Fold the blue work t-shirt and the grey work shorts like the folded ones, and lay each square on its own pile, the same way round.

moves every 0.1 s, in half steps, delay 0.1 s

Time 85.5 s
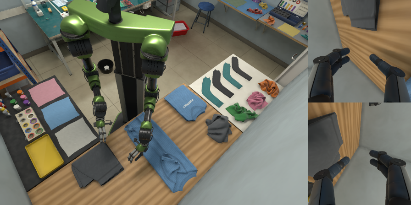C558 R435791346522531408540411480047t500467645i512531647m488532647e398759474 L489806319448562441559576528047t500533646i512469647m488468647e517763433

R508504521503470526500 L454502544497544482500
R509506523504468528500 L457502546497544482500
R509506524504468528500i500501500 L457502548497544482500i500499500m500499500
R509508524504468528500 L459502547497542482500
R510508526504468528500 L462502548497542482500
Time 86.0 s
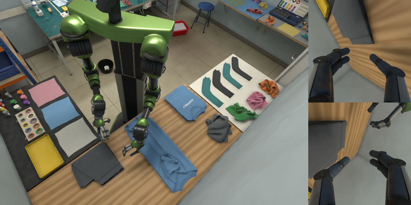C558 R437792350536539415561421489048t500467645i512532647m488532647e398759476 L479807329441568457574567504047t500533646i512468647m488468647e521762435

R510510526504466528500 L464502548497542482500
R510510528504466528500 L466502549497544482500
R509510531506466527500 L469502551497544482500
R507510531506466527500 L471500552497542482500
R507510533506466527500 L473500551495542483500
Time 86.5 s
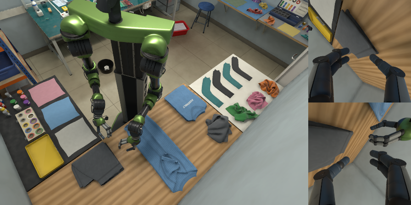C558 R439795356546551427577436504048t500467645i512532647m488532647e397758478 L471807339440576475580556478047t500533646i512468647m488468647e525762437

R505512534506464527500 L475500551495542483500
R505512534506464527500 L477500550495542483500
R504512534506464527500 L479500550495542483500
R502512535504464528500 L483498549495542483500
R500512535504464528500t500499500 L485500548495542483500t500501500
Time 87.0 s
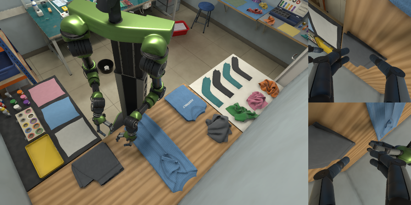C558 R440797363552564443585452523048t500467645i512532647m488532647e396757480 L466808351445583490575544451047t500533646i512468647m488468647e530761437

R498510536506464527500 L487498548495542483500
R498510536506464527500 L488498547495542483500
R496510537506464527500 L490496546495540483500
R495510535506466527500 L492498544494538485500
R496506524504476520500 L494498531495526489500
